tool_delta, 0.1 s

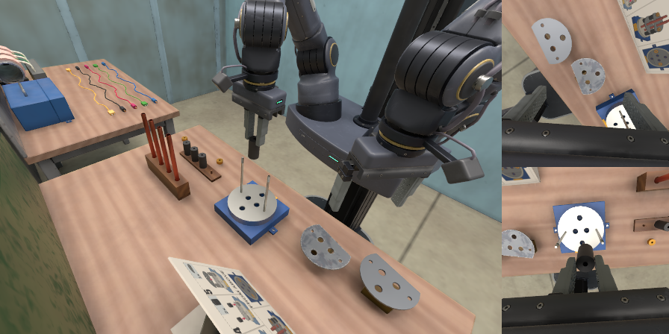R 24 292 461, 0 100 1, -69 -1 72, 26. L 220 297 278, 0 100 0, -99 0 -13, 110. Base. Camera 552, 3 64 77, 100 -5 0

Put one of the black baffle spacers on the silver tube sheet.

R501460502500500500475 L515478520500500481500 B500500500
